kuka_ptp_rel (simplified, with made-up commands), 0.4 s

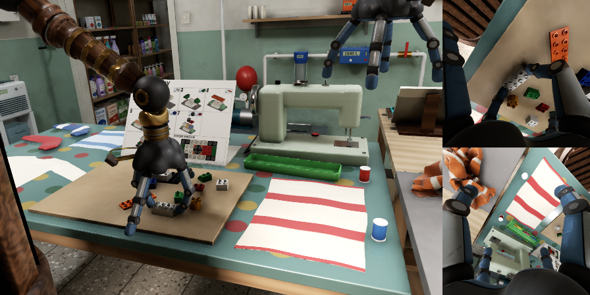R joints -40 47 84 97 -47 -99 -141, 648 -363 1102, 0 0 -100, 0 100 0, 195, tips 0 -110 179, 109 0 179, 0 109 179, -109 0 179. L joints 38 46 -133 87 37 -59 0, 407 74 796, 0 0 -100, -13 99 0, 62, tips 0 41 179, 142 0 161, 0 -41 179, -146 0 157. Torso joints 677. Camera -168 -441 1225, 81 48 -35, 49 -87 -5

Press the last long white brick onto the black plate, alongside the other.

R: PTP_REL {A1 0.02, A2 0.04, A3 -0.05, A4 0.04, A5 -0.05, A6 -0.07, A7 -0.03}
L: PTP_REL {A1 -0.17, A2 1.04, A3 -0.24, A4 1.36, A5 0.43, A6 -0.38, A7 0.84}
L: GRIP(57.7)
L: SET_thumb({thumb_x 0.0, thumb_y -0.7, thumb_z 0.0})
L: SET_index({index_x 0.8, index_y 0.0, index_z -0.8})
L: SET_middle({middle_x 0.0, middle_y -0.4, middle_z 0.9})
L: SET_ring({ring_x -1.0, ring_y 0.0, ring_z -2.0})
SET_torso({t1 -0.8})
